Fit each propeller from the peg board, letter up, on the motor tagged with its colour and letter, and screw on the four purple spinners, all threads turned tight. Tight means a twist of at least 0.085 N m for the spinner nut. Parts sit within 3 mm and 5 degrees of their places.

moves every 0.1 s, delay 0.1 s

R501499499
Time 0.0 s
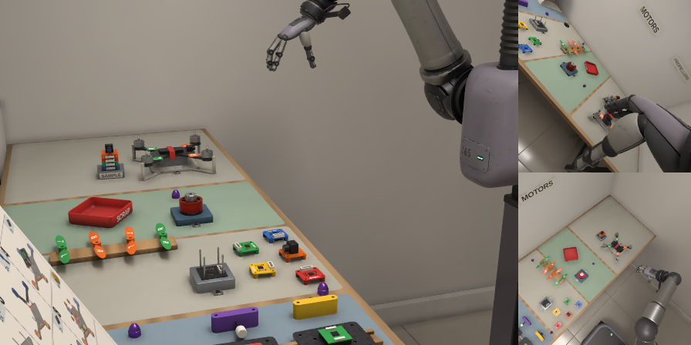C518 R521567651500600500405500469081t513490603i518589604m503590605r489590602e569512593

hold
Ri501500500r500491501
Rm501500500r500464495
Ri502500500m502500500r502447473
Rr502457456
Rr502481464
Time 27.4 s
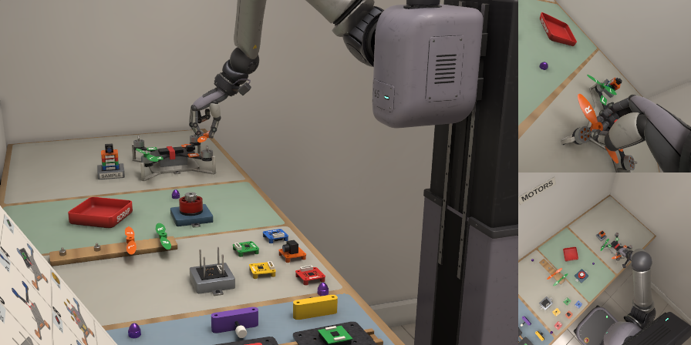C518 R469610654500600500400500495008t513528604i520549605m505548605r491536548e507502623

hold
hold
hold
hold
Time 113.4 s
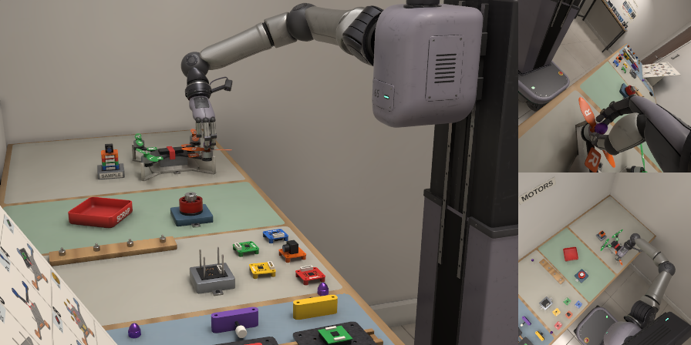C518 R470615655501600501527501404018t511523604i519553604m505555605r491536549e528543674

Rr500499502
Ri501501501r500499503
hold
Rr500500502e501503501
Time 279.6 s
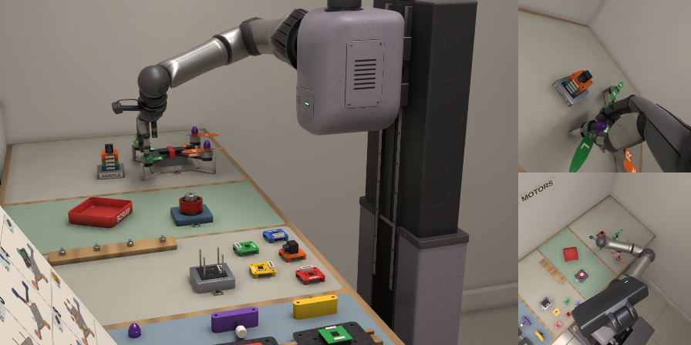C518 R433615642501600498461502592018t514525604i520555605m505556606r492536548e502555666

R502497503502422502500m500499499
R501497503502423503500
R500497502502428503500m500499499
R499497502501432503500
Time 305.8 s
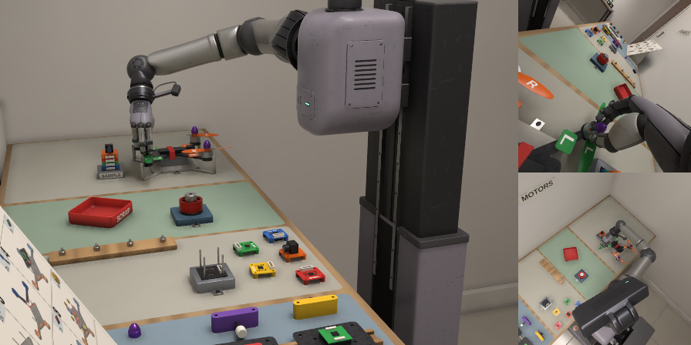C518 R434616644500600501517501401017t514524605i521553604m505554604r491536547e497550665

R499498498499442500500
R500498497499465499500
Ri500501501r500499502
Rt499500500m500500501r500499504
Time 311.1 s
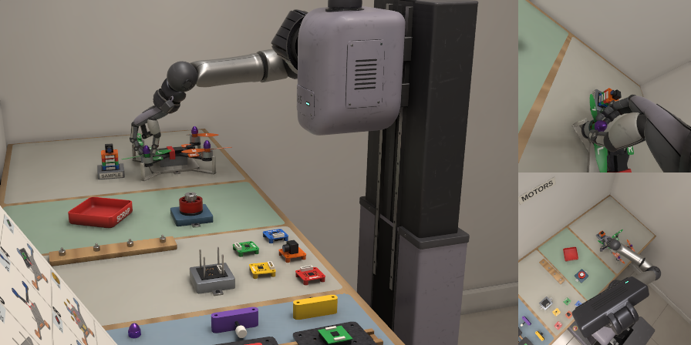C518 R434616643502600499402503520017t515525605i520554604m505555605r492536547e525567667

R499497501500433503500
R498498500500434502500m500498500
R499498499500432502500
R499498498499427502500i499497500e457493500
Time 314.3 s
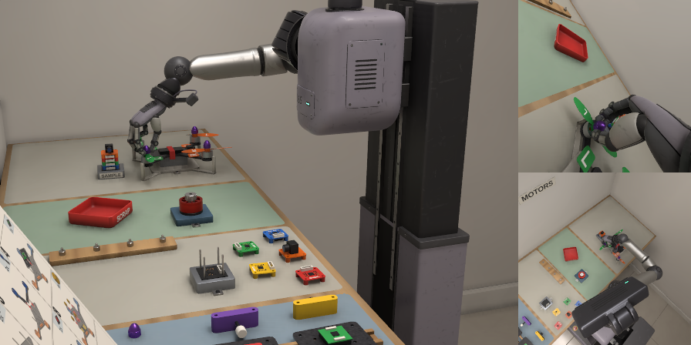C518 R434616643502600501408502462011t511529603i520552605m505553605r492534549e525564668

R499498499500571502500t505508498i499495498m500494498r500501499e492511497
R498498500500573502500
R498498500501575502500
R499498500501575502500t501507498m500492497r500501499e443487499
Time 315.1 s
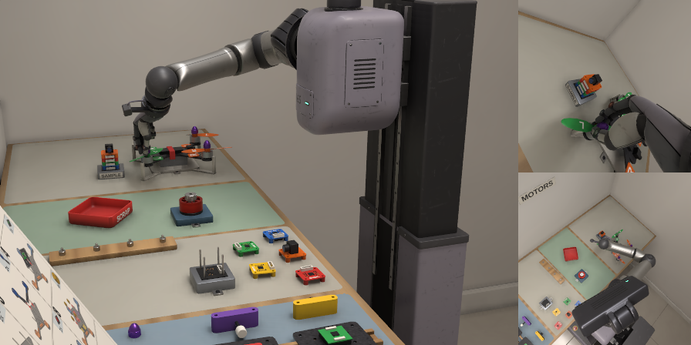C518 R433616642500600498458502591009t515531603i519549604m505555606r492536547e506560667

R504496504502536500500m499489496
R504497502502520500500
Rt500508498m499492497
Rt499509497m500494497
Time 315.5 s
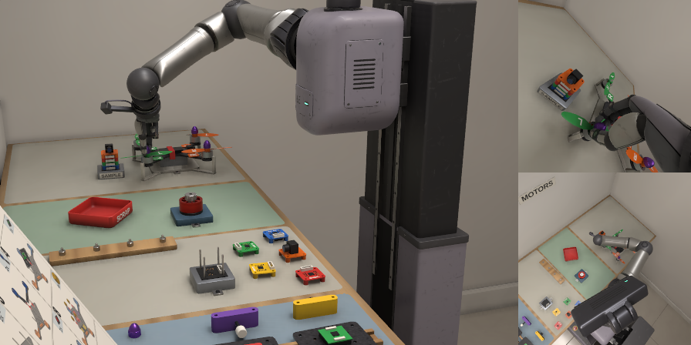C518 R433615643499600500495500600011t515527604i520550604m505551605r492536547e490541662

Rm500496499
hold
Rt499506498i500499499m500498499
Rt500501500i500499500m500499499
R502499500499497499500t500498500i500501500m500501499
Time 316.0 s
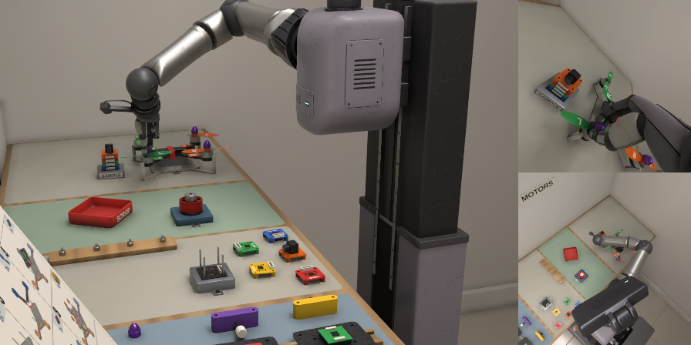C518 R433615643499600501496499600012t515527604i520551604m505551605r492536547e489540661

R502499500499491499500t500497500i500503500m500502500
R501500499499482499500m500502500
R500501497499469500500e541558516
R500501497499459500500i500500501m500501500
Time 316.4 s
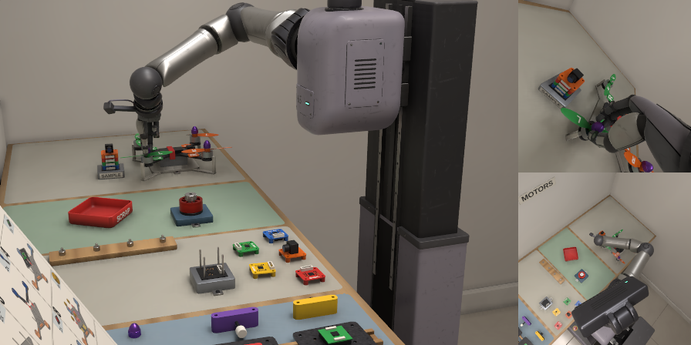C518 R434615643500600500485500599017t515524604i520553604m505553605r492536547e492543663

R501500499500451501500t499500500i500501500m500501500r500499504
R502499502501447501500m500501500
R502498502502445501500r500499503
R501498503502447501500
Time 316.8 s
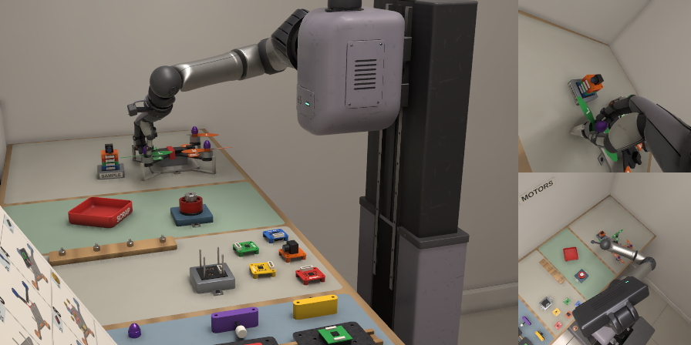C518 R434616642501600498438502578019t514523604i520554604m505555605r492535550e509564667

R501498502502462501500i500500501m500499500
Rr500499501
R500499500501491501500t499500500m501500500r500499503
Ri500501500r500499504
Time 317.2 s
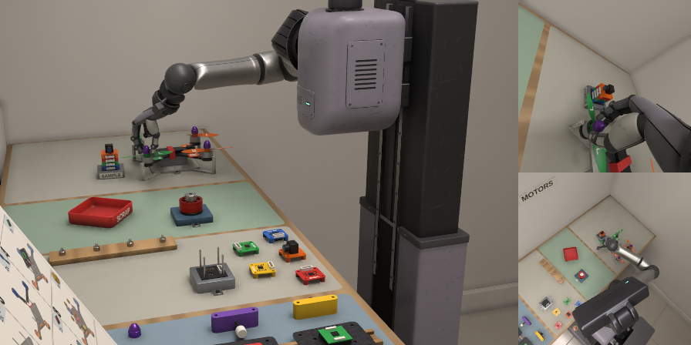C518 R434616643500600500412500548019t514523604i520555605m505555605r492534551e522568667

hold
Rr500500502
hold
Rr500500501
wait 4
R499500498
hold
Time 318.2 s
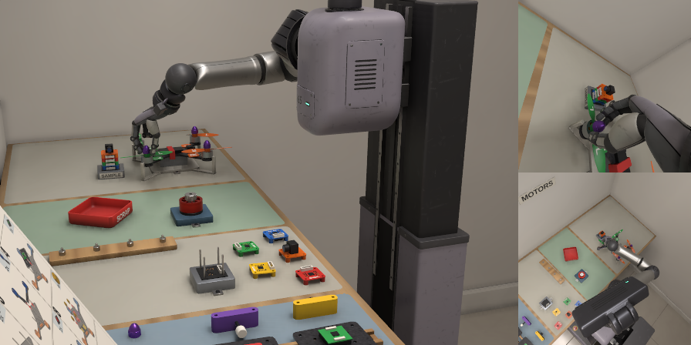C518 R434616643500600500412500547019t513523604i520555605m506555605r492534555e523568667

hold
hold
hold
R500499499t499505500i500495500m500496500
R500498498
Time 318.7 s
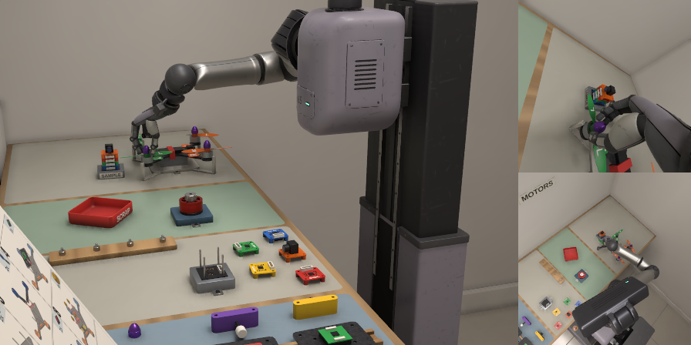C518 R434616643500600500412500547019t513524604i520555605m506555605r492534555e522568667

Ri500495500m500496500
R501498497t500501500i500497500m499500500
Rt501510497i499496498m499496498r500500499
R501499498500504500500t503521492i498491497m499491496r500500497
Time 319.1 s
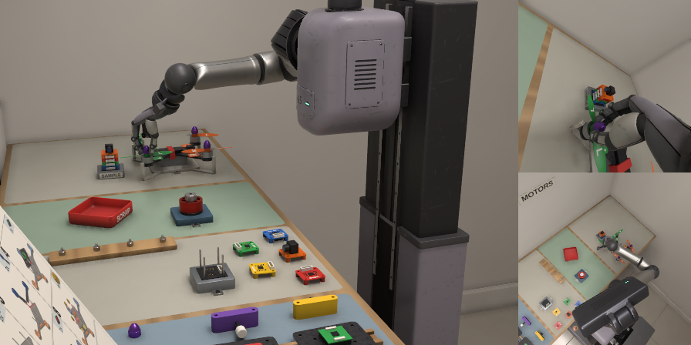C518 R434616643500600500412500547013t512526605i520551606m505553605r492534555e522568667

R500500498500524500500t504527488i497487495m500486494
R499500497499546500500t502518493i498491497m500490496e457488499
R498499497500556500500i498490496m500489495r500500498
R498499498501556500500t505519492i498490496m499487494r500500498
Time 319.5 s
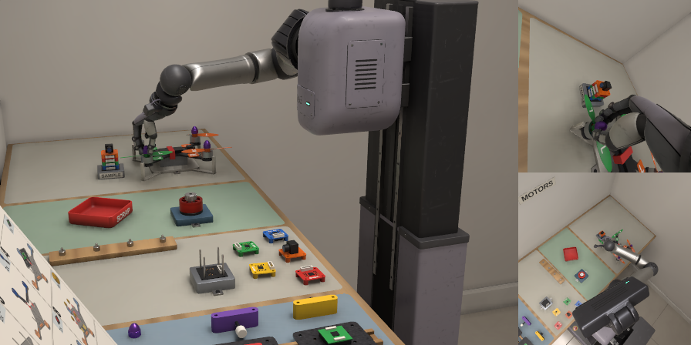C518 R433616642500600499427501569009t511530604i520550605m506554606r492534553e517567667

R500499499501552500500t504521490i498490496m499484492r500500498
R502498501502541500500t504521490m498482491r500500498
R504497502502527500500t499515493i499493497m498480490r500500498
Rt499513494r500501498
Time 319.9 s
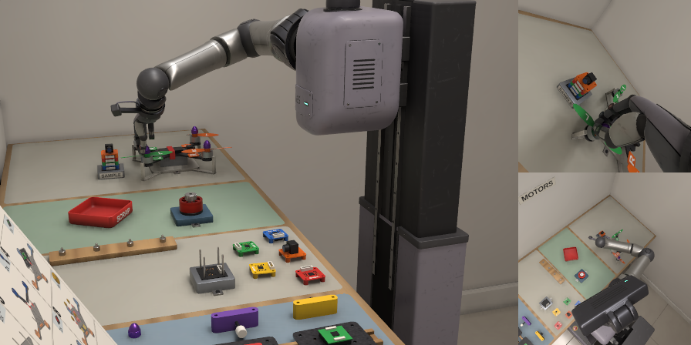C518 R432616642500600499471500596001t516536602i518544603m504555605r492534550e498553665

Rt500517491m502483492r500501498
Rt499519490m505484493
Rt498518490m504486494r500501499
Rt497514493
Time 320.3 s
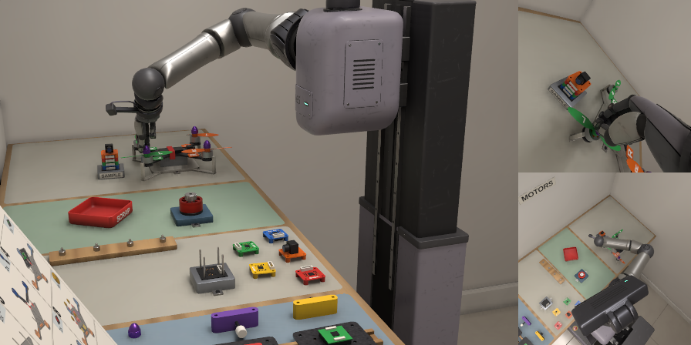C518 R432616643499600501478499598000t520541600i519544603m505552605r492535548e494546664

R504496497t496512494i499492497m499486494r500501499
R505490497
R504484498m501485494
R504479497t496512494i498490496
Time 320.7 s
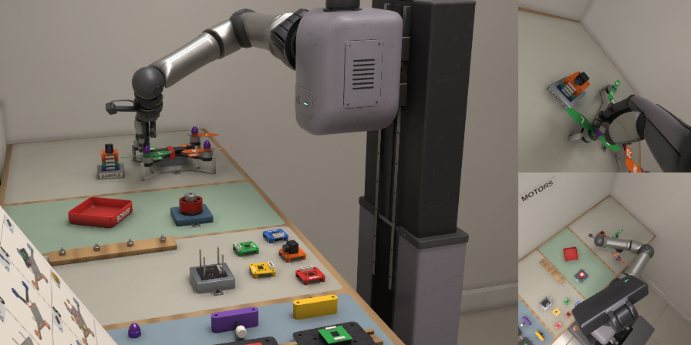C518 R432615643500600501479499598000t521543599i520546604m504552605r492536547e494547664

R504481496
Rt497508496i497490496m499490495
Rt495487505i499500500m500506503r500498509
Rm501508505
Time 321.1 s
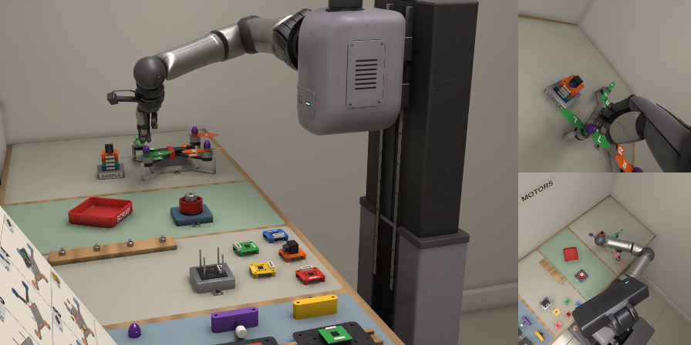C518 R433609642500600500479499598000t516544599i520548605m505539600r492536547e497551665

Rm500507504
Rm500503502
Rt500497501i500501500m500503501
Rt500490500i500510500m500510500
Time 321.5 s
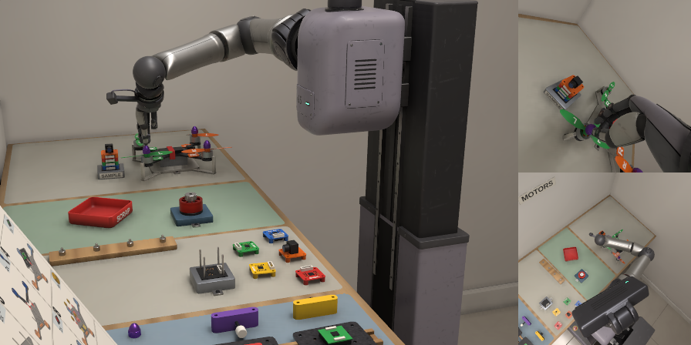C518 R433609642500600500479500598003t512532604i520547605m505547605r492534556e497551665

Rt500490500m500510500
R500500499500495500500t500492500
R500500499500486500500e516522503
R500500499499474500500
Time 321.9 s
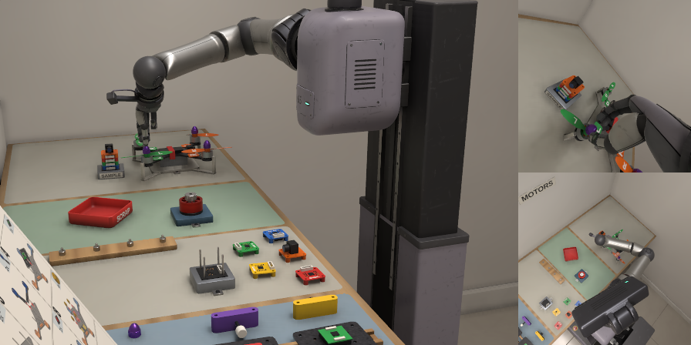C518 R433609642500600500476500597022t512522604i520557605m505557605r492534556e497552665

R501499500499462500500
R501499502500453500500
R501498503501449501500
R501498504502453501500
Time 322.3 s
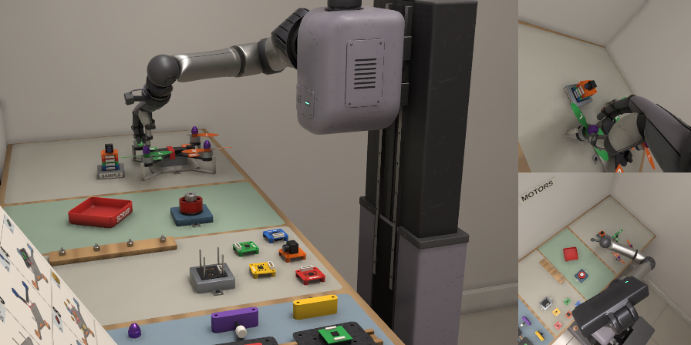C518 R433610642501600498440502580024t513521604i520557605m505557605r492534556e508564666

R501498503502462501500
R501498502502474501500
R500499500501485501500
hold
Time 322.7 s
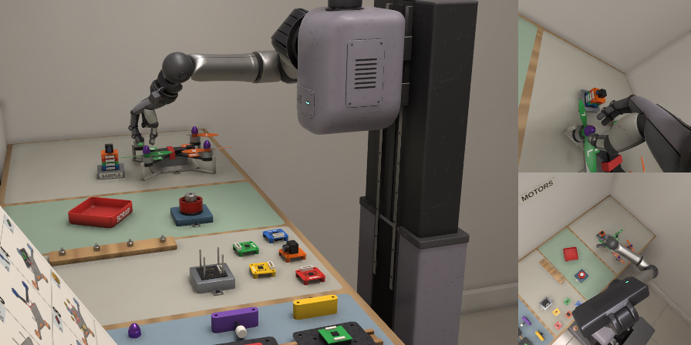C518 R433609643500600500413500550024t513521604i520557605m505557605r492534556e521569666

hold
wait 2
R500500499
R500504499
R501508499500500499500
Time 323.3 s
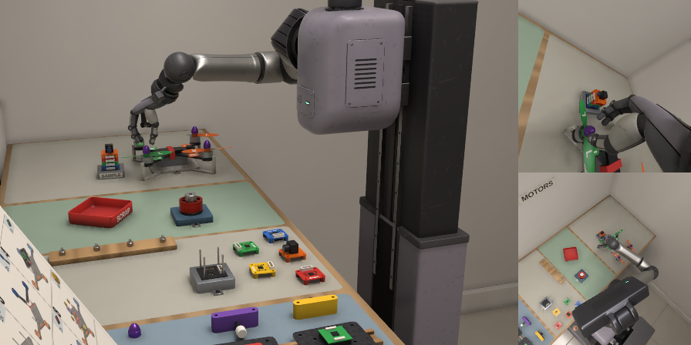C518 R433609643499600500412499547024t513521604i520557605m505557605r492534556e522570666

R501513499
R501515499
R500513499
R500510499
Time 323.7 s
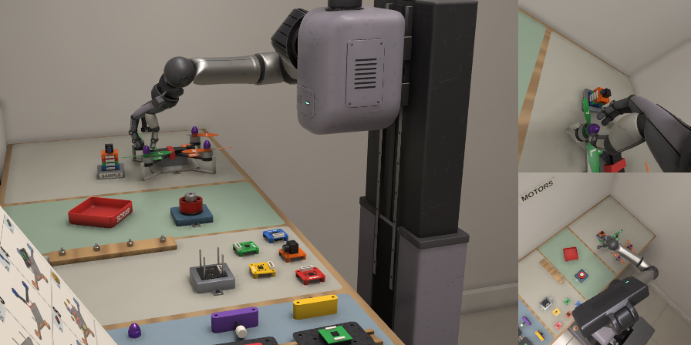C518 R433613643500600500412500547024t513521604i520557605m505557605r492534556e522570666

R500506499
R500503499
hold
hold
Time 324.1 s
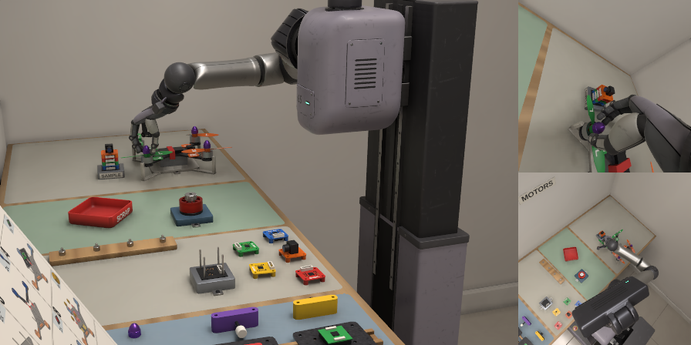C518 R433615643500600500412500547024t513521604i520557605m505557605r492534556e522570666

hold
R501500499t500504500i500497500m500496500
Rt500505500i500496500m500495500
R502500498i500496500m500495500
Rt500504500i500496500m500495500
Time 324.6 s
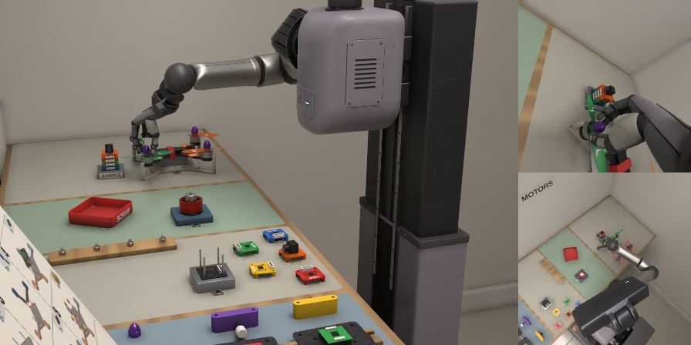C518 R434616643500600500412500547018t513524604i520555605m505554605r492534556e522570666

Rt500504500i500496500m500495500
R501500498500504500500t500504500i500496500m500500499
R501500498500524500500t500505498i500498499m500496498e482500500
R500500497500544500500t502516494i499493497m499490495r500500498
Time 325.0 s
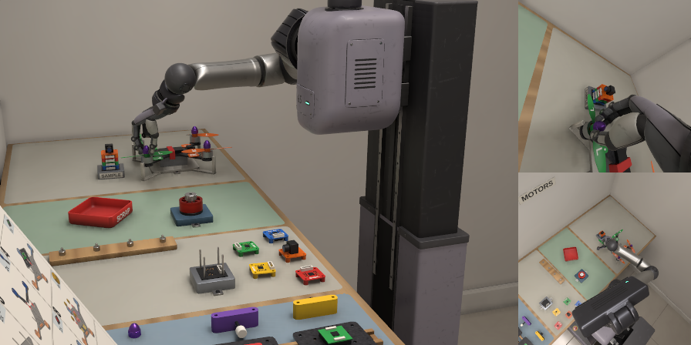C518 R434616643500600500412500547013t513527605i520552606m505552606r492534556e523570666

R499500498500548500500t503525489i498487495m499484493
R499499499501540501500t505526487i497486494m499482491r500500497
R500498499501529501500i497487495m500481491e471487498
R501498499501523500500t505522490i498490496m500483492r500500498
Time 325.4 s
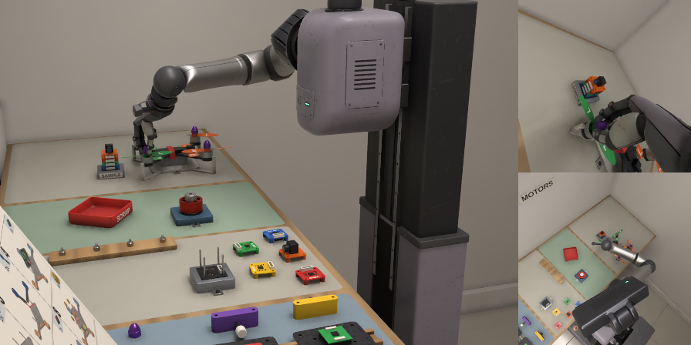C518 R433616642500600499440501580008t511530603i520550604m504553606r492534554e511567666

R501498500500520500500t505518492i498492497m501485493r500500498
R501499499500519500500t506521491i498491497m500483492r500500498
R500499499500519500500t507524489i497489496m499482491r500500498
R500499498500519500500t507525488m499481491r500500498e466445496
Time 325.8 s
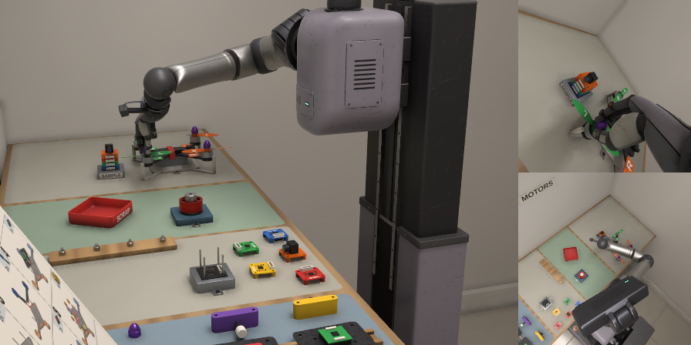C518 R433616642500600500460500592008t510530603i520549604m505553606r492534551e504562665

R501498500500516500500t507526487i497488495m502480490r500500498
R501498501501511500500i497486494r500501498
Rt508524488
R501498500500503500500m501482491r500501499
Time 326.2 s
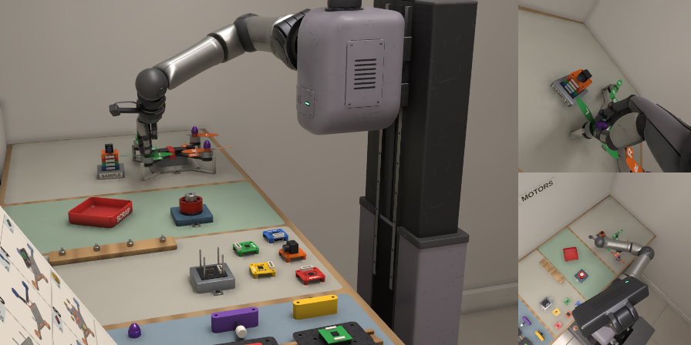C518 R433616642500600500476500597006t510532603i521549605m503552606r492534548e495548664

hold
hold
Rt505527486i496483493m496485492r500501499
hold
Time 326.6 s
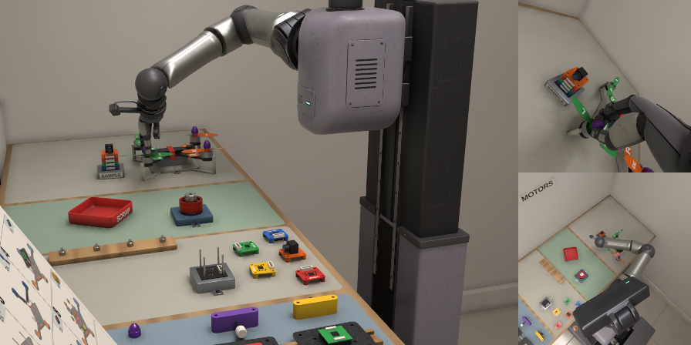C518 R434616643500600500480500598009t513529604i521552605m508549605r492535548e494545664

hold
Rt507529485i496480491m502490495e499500500
Rt507530484i495478490e501504500
Rt504519492i495487495m502494497e502506501
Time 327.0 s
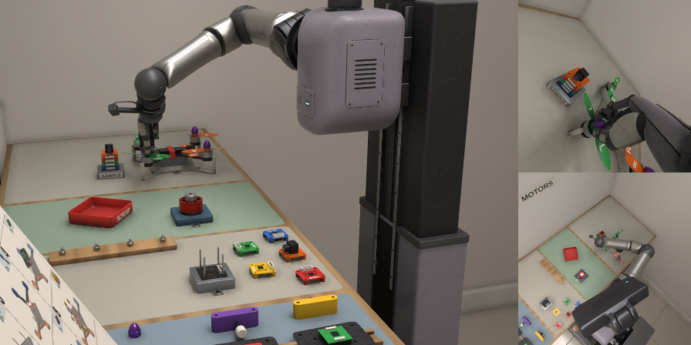C518 R434616642500600500479500598003t512531603i523551605m502544603r492536547e494545664

R497499500t500502499i495501500m499498499e504507501
R497499501t499498500i497503500m499500499e503508501
R497499501t500497500i499503500m499501499e503506501
R498499501500498500500t500497500i499504500m499503500e505512502
